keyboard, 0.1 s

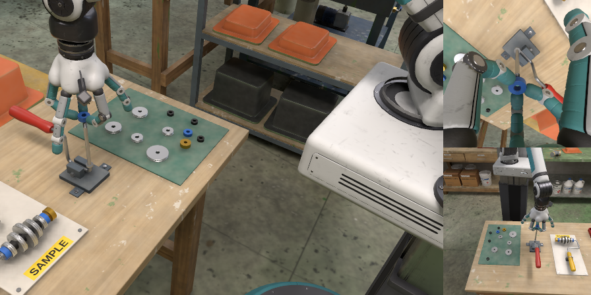R -209 542 678, 0 100 0, -82 0 57, 19, tips 0 -17 132, 89 -29 145, 10 15 132, -11 14 132, -89 -29 145. Base. Camera 709, 8 65 76, 99 -12 0

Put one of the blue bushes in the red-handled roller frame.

> x15
